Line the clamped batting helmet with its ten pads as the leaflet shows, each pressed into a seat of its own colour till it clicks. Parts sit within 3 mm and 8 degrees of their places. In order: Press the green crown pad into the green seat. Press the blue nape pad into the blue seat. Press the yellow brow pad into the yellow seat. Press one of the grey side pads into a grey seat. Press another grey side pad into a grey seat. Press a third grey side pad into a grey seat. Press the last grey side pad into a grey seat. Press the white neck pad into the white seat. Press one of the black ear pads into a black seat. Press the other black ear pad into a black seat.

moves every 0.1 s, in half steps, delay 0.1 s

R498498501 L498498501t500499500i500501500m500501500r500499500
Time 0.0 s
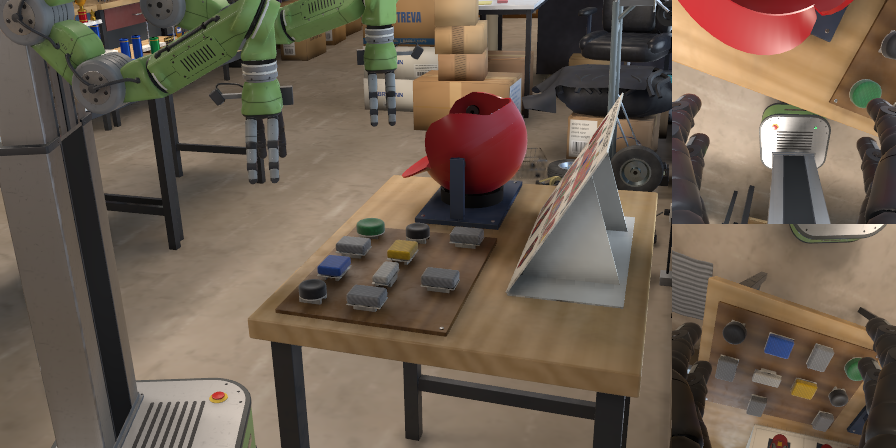C521 R466600592500600500503500600126t518426647i518574647m482574647r482426647e396563609 L521600676500600500497500400126t518574647i518426647m482426647r482574647e448552695

R511498496 L499502503506498498500t500494500i500506500m500506500r500494500
R530498490 L498508507513496494500t500488500i500512500m500512500r500488500
R550500473500506500500 L500514513523494486500t500489500i500512500m500512500r500488500
R562500452500512500500 L504516520533492480500t500491500i500511500m500511500r500489500
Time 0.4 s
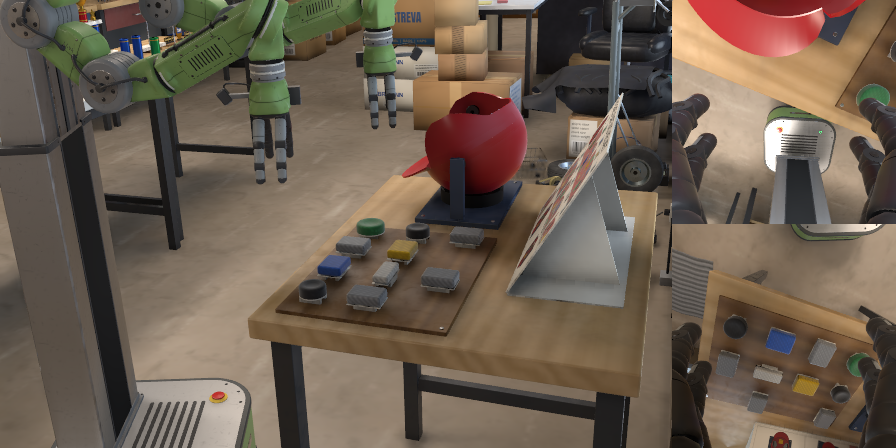C521 R471600590500600500504500600126t518426647i518574647m482574647r482426647e399563608 L522601677503600507499507400114t518565647i518435647m482435647r482565647e447553694

R554498429499516498500 L508514523540490474500t500494500i500511500m500511500r500489500
R533498409499522498500 L511508526544490466500t500495500i500511500m500511500r500489500
R504496399499528498500 L511500526544492462500t500495500i500511500m500511500r500489500
R481496401497530499500 L513490527542496461500t500493500i500511500m500511500r500489500
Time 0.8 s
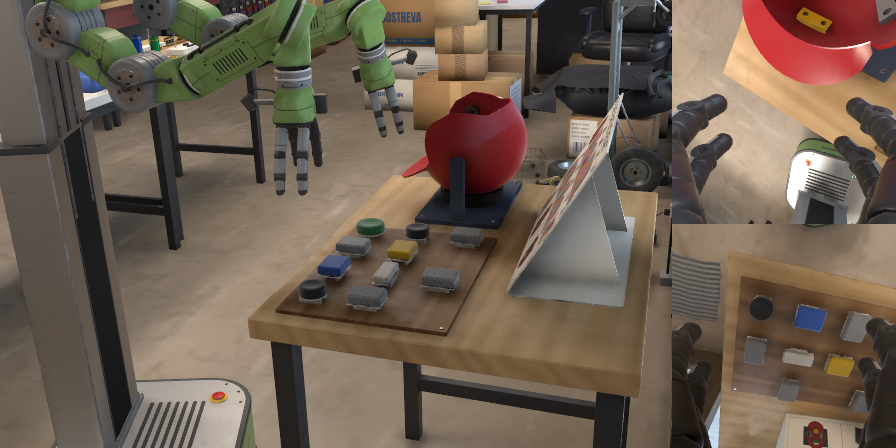C521 R481600573499600501518499598126t518426647i518574647m482574647r482426647e413562602 L525604683522591536511535407092t518557647i518448647m482448647r482552647e441558690

R466498404497530499500 L517482526539500458500t500492500i500510500m500510500r500490500
R454498408497530499500 L520476523538504456500t500491500i500505500m500505500r500495500
R445496411497530499500 L527468516535510454500t500491500i500504500m500504500r500496500
R439498417498530501500 L529462511533516453500t500492500
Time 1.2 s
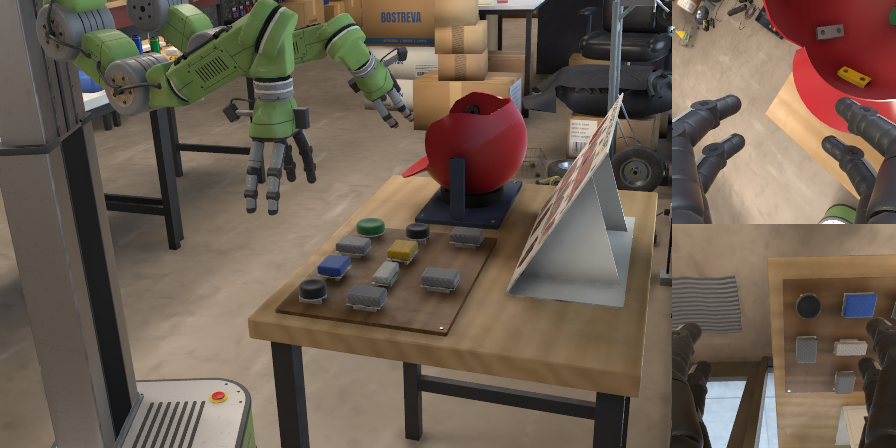C521 R473600552500600501540499592126t518426647i518574647m482574647r482426647e414562595 L530599689547566559525554420073t518547647i518458647m482458647r482542647e433564689

R432498424498530501500 L530458502531522454500i500514498m500514498r500486498
R425498428498530501500 L533456497530526456500t500499500i500501500m500501500r500499500
R420498432498532501500 L537456490527532459500t500494499i500507499m500507499r500493499
R416498438498530501500 L537458483526538464500t500499500i500494501m500494501r500506501
